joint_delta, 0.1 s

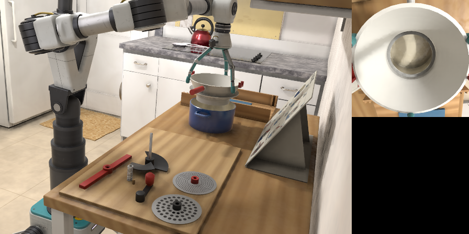R joints 111 0 -91 80 107 -92 -60, 569 163 174, 0 0 -100, -77 63 0, 175, tips 0 -107 192, 93 54 192, -92 54 192. Torso joints 307. Base. Camera 862 -1174 531, -29 89 -35, 94 34 8

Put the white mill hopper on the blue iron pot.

R496499499504493506493500t500520507i474485509m526485510 B500500500
